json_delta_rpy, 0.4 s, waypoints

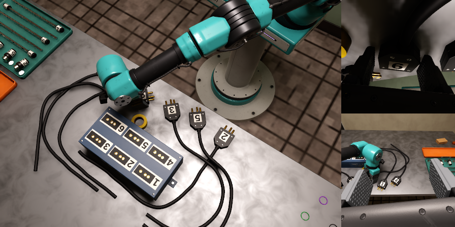R 513 -227 406, 97 13 -22, 17 -96 20, 94. L 728 -21 22, -28 20 -94, -59 -81 0, 70. Camera 969 394 907, -27 -30 -91, -70 71 -3

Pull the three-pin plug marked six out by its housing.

{"right": {"position": {"x": -0.1, "y": 0.0, "z": 0.1}}, "left": {"position": {"x": 1.0, "y": -0.6, "z": 49.5}, "rotation": {"roll": -3.3, "pitch": -4.5, "yaw": 0.1}, "grip": 1.00}}
